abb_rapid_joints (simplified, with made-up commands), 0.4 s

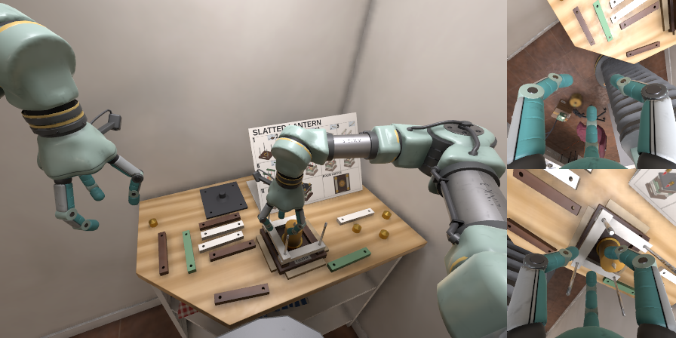R joints 92 52 -96 118 -121 100 -55, 436 -239 123, 1 4 -100, -1 -100 -4, 44, tips 0 -30 147, 26 15 147, -26 15 147. L joints 114 29 -91 103 -107 118 -55, 451 108 316, 0 0 -100, 0 -100 0, 63, tips 0 40 147, 35 -20 147, -34 -20 147. Torso joints 375. Base. Camera 107 -32 603, 74 -29 -61, -36 -93 0
T_ROB_R: MoveAbsJ [92.2,52.3,-96.4,117.8,-121.2,99.6,-54.5], v10, fine, tool0;
T_ROB_R: g_MoveTo 44.2;
T_ROB_R: Set_thumb [0.0,-30.2,146.5];
T_ROB_R: Set_index [25.9,15.4,146.9];
T_ROB_R: Set_middle [-26.1,14.8,146.9];
T_ROB_L: MoveAbsJ [113.8,29.0,-90.5,102.5,-107.3,118.3,-55.2], v10, fine, tool0;
T_ROB_L: g_MoveTo 63.5;
T_ROB_L: Set_thumb [0.0,39.9,146.8];
T_ROB_L: Set_index [34.5,-19.5,146.9];
T_ROB_L: Set_middle [-34.5,-19.5,146.9];
Set_torso [375.0];
Set_base [0.0,0.0,0.0];

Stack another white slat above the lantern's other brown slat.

T_ROB_R: MoveAbsJ [97.8,62.1,-97.7,114.2,-118.9,103.8,-65.6], v200, fine, tool0;
T_ROB_R: g_MoveTo 44.9;
T_ROB_R: Set_thumb [0.0,-30.3,146.8];
T_ROB_R: Set_index [26.1,15.3,146.9];
T_ROB_R: Set_middle [-26.5,15.2,146.9];
T_ROB_L: MoveAbsJ [113.7,28.9,-90.6,102.4,-107.3,118.3,-55.2], v10, fine, tool0;
T_ROB_L: g_MoveTo 63.7;
T_ROB_L: Set_thumb [0.0,40.7,146.9];
T_ROB_L: Set_index [34.9,-19.6,147.0];
T_ROB_L: Set_middle [-34.9,-19.6,147.0];
Set_base [0.0,-0.1,0.0];
